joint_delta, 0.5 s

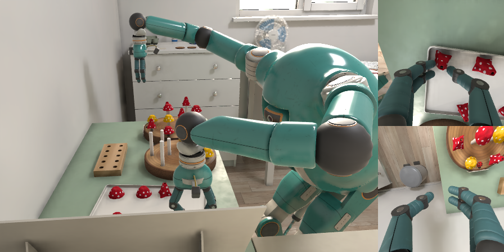R joints 106 98 -62 75 100 -104 -68, 506 -526 203, -1 0 -100, 29 96 0, 28, tips 0 -23 146, 12 22 146, -12 22 146. L joints 99 77 -70 109 -89 85 42, 499 248 30, -1 0 -100, 97 -23 -1, 21, tips 0 20 145, 12 -18 147, -12 -19 146. Torso joints 350. Base. Camera 677 874 528, -24 -90 -37, -96 27 -1

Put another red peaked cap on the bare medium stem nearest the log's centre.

R500500500500500500500501t500499500i500500500m500500501 L497499499500496497501493t500500500i500503500m500509500 B500500500
